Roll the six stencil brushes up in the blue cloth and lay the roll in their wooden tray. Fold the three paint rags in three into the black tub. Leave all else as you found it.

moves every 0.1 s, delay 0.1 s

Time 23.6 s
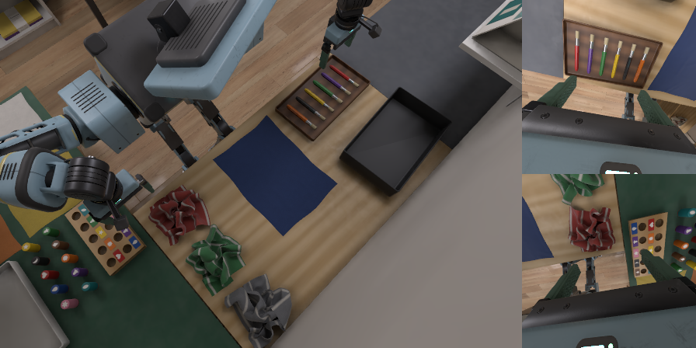C571 R417694297501600501429501430110e341653303 L559694416501600499429500430110e536646489

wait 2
L501501502500499500500
L501501504500498500500
L502502506499498500500
L503504508499497501500e498506508
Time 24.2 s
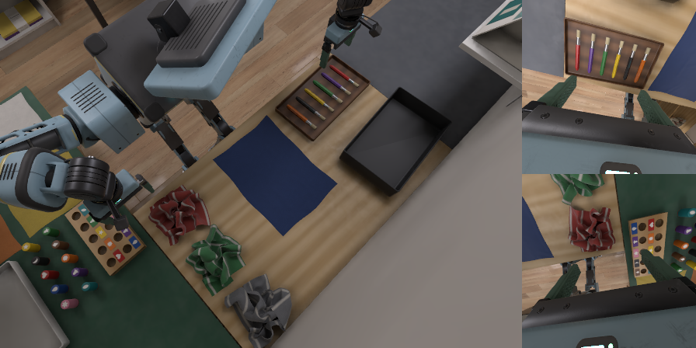C571 R417694297500600501429501430110e341653303 L559695417501600499430500429110e536647490

L503505510499495501500e497506509
L503506511499494501500e498509511
L504508513499494502500e499512512
L504510514498494502500e498514513
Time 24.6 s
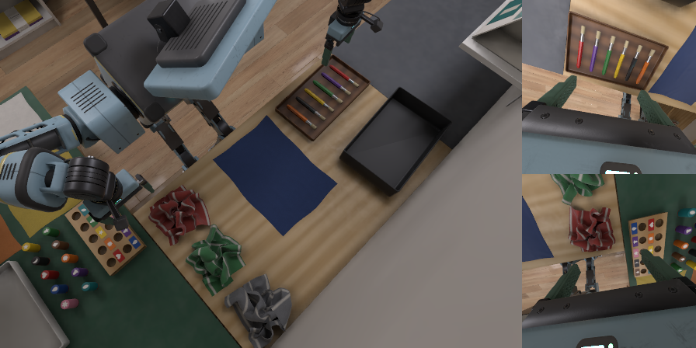C571 R417694297501600501429501430110e341653303 L561697422499600497436497423110e535651494

L503511513498494502500e498516514
L502513513498493503500e499519514
L501515512498493503500
L500517510498494503500
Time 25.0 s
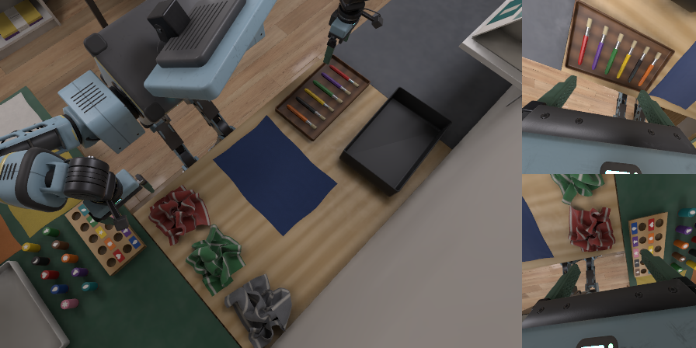C571 R417694297501600501429501430110e341653303 L562702427496600494443493418110e535658500

L498519507498495504500e502524510
L497520505498495505500e504527508
L496521501498496505500e506528505
L495522497499497504500e508529502
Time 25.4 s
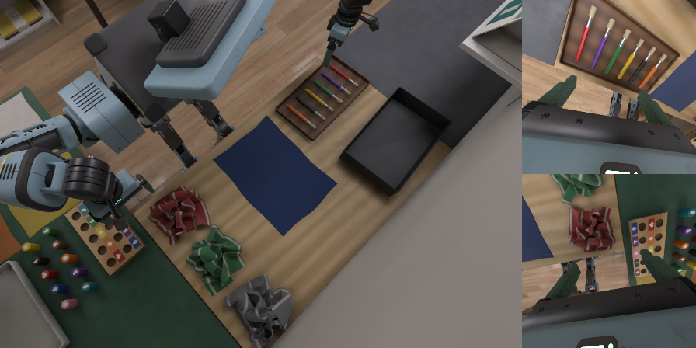C571 R417694297501600501429501430110e341653303 L561711430489599489452485414110e536669505

L493522494499498504500e508528500
L492521491499499504500e509527497
L491520487500500504500e512526493
L489519484500501503500e515523488
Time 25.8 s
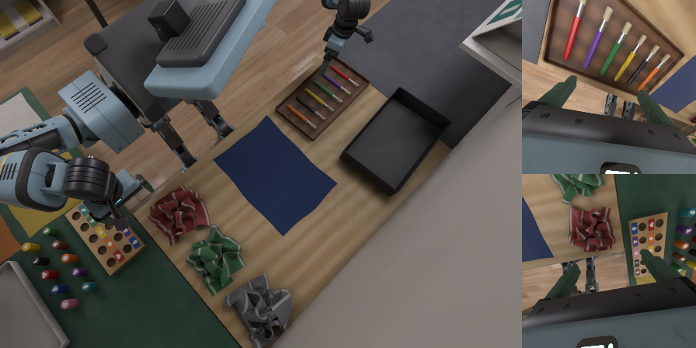C571 R417694297501600501429501430110e341653303 L558720428484598487455481413110e539681505

L489517481500503502500
L488514480501504501500
Re499500500 L487513480502504501500e516516480
L487511479502505500500e515511480
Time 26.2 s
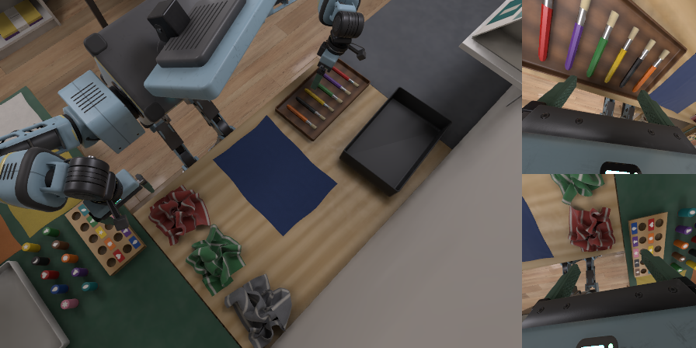C571 R417694297500600501429501430110e341653303 L553728419480597490452481415110e546691498

L487508478503506498500e517506475
L488507479504505497500e516503474
L490505481503505496500e513500477
L490504483503506495500e512498477
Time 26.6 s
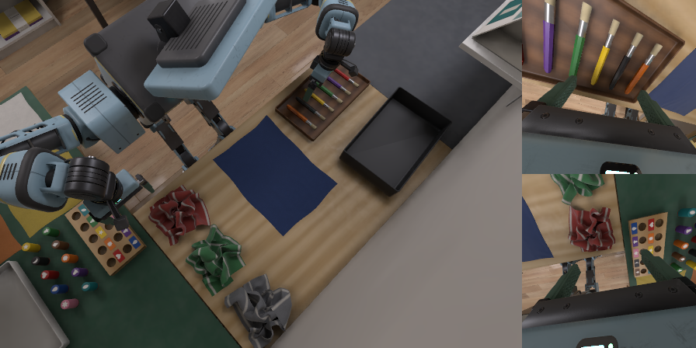C571 R417694297500600501429501430110e341653303 L548731410482598495445486417110e553695488

L491503485504506494500e512495476
L493501487504505494500e510492477
L494500489504504493500e508489478
L495500491504504493500e507489480
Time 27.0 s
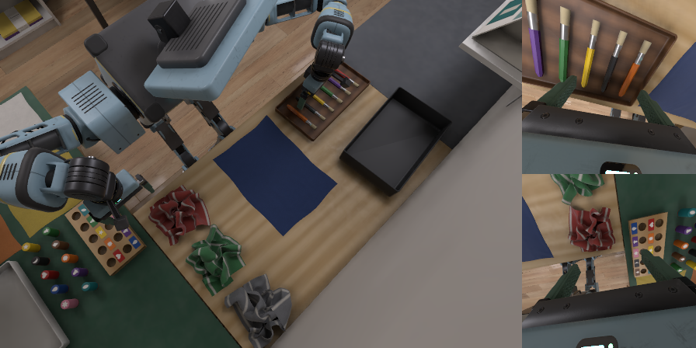C571 R417694297500600501429501430110e341653303 L544733404490600502438496422110e558693478

L496500492504504493500e506488481
L498498493503503493500e505488485
L499498495503503494500e503487486
L499498497503502494500e503490488
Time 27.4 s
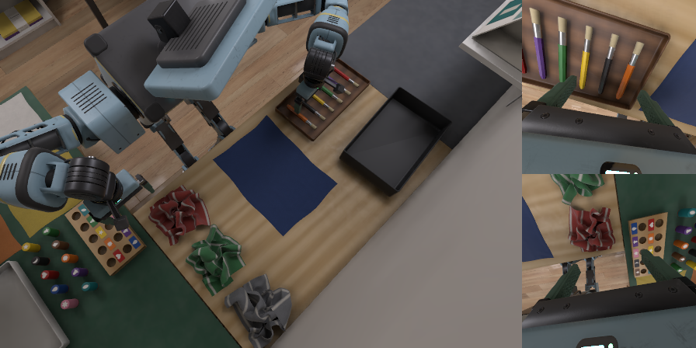C571 R417694297500600501429501430110e341653303 L543733400503600509433509426110e560687469

L500498497502502494500
Re499501500 L500499498502501496500e501492492
L501498498502501496500
L501499499501501497500
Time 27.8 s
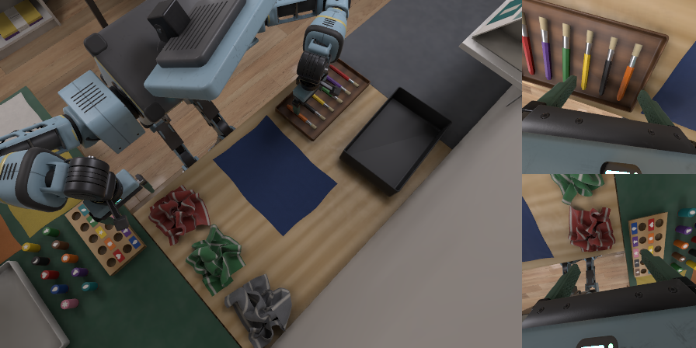C571 R417694297501600501429501430110e341653303 L543731398511599512433517428110e561683465

hold
L500499500
hold
hold
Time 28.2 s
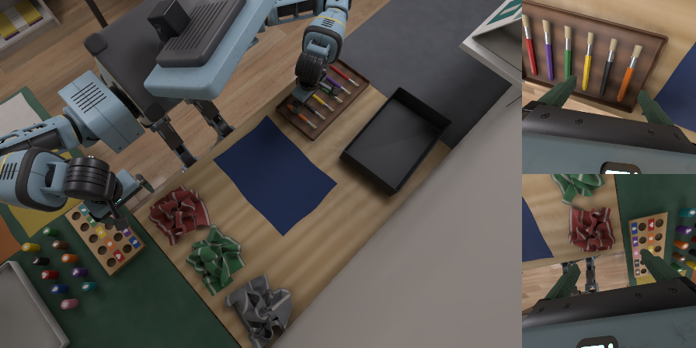C571 R417694297500600501429501430110e341653303 L543731398513598513433518428110e561682464

L500501500
L501506501e499498501
L501511503
L501515504
L502519503
